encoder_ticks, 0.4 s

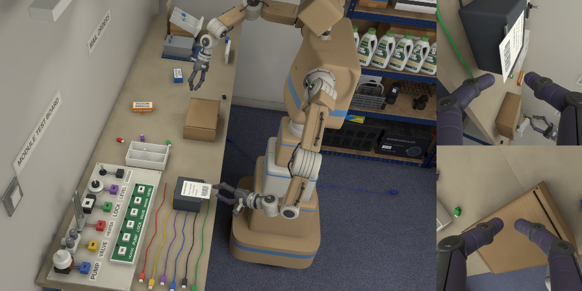R joints 97 8 -116 63 -47 15 -80, 539 -76 160, 21 31 -93, -56 -74 -37, 12, tips 0 -15 146, 0 14 147. L joints 35 76 -122 77 68 15 -86, 352 490 96, 87 -38 -32, 34 0 94, 34, tips 0 26 146, 0 -25 147. Torso joints 566. Base. Camera 330 1589 1428, 3 -71 -70, -99 -12 8
3148,2134,728,2763,1513,2218,1137,12,0,-15,146,0,14,147,2447,2909,656,2929,2825,2222,1065,34,0,26,146,0,-25,147,566,0,0,2048

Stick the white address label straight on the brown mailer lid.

3149,2135,728,2765,1513,2217,1138,0,0,-7,146,0,5,147,2453,2853,681,2870,2792,2203,1087,20,0,19,146,0,-17,146,566,0,0,2048
